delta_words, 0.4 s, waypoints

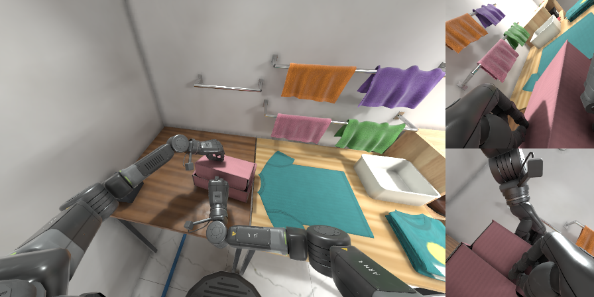R -36 566 394, -2 55 83, -3 -83 55, 0, tips 11 49 120, 22 45 124, 6 45 63, -10 43 56, -22 42 51. L -11 534 494, 33 92 23, -90 37 -21, 0, tips 12 -43 120, 19 -50 125, 6 -44 64, -10 -43 57, -22 -42 51. Base. Head 8 42. Camera 1425, 0 68 73, 100 0 0

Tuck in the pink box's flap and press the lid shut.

R left 1 up 3 near 4 tipaway 0t501496502i498504502m500500500r500500500l500500500 L down 6 near 2 tipaway 0t504498501i500507498m500500501r500500500l501501501 B500500500
